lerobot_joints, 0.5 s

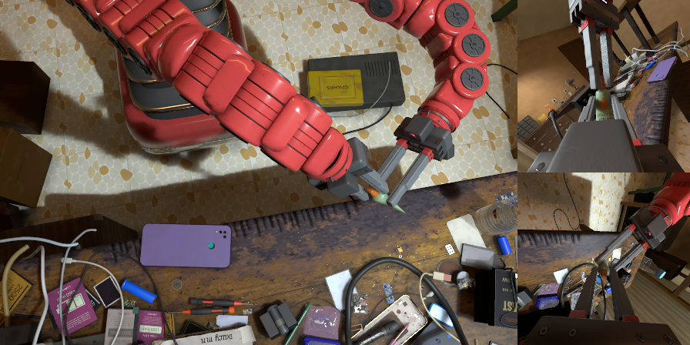R joints -33 26 -1 9 19 -28 37, 667 321 182, 23 54 -81, -8 84 54, 22. L joints 68 17 -11 7 75 -32 -131, 672 346 154, 67 -74 0, -62 -56 -56, 28. Torso joints 612. Camera 782 123 888, -24 4 -97, 18 98 0
{"right_j1.pos": -32.8, "right_j2.pos": 26.2, "right_j3.pos": -0.6, "right_j4.pos": 9.4, "right_j5.pos": 18.6, "right_j6.pos": -28.2, "right_j7.pos": 37.1, "right_grip.pos": 27, "left_j1.pos": 67.6, "left_j2.pos": 17.3, "left_j3.pos": -11.5, "left_j4.pos": 7.1, "left_j5.pos": 75.1, "left_j6.pos": -31.7, "left_j7.pos": -131.3, "left_grip.pos": 35, "t1.pos": 612.3}

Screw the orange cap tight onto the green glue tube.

{"right_j1.pos": -23.5, "right_j2.pos": 26.5, "right_j3.pos": -7.3, "right_j4.pos": 8.8, "right_j5.pos": 14.8, "right_j6.pos": -27.5, "right_j7.pos": -29.6, "right_grip.pos": 27, "left_j1.pos": 67.6, "left_j2.pos": 17.3, "left_j3.pos": -11.5, "left_j4.pos": 7.1, "left_j5.pos": 75.2, "left_j6.pos": -31.7, "left_j7.pos": -131.3, "left_grip.pos": 32, "t1.pos": 612.3}
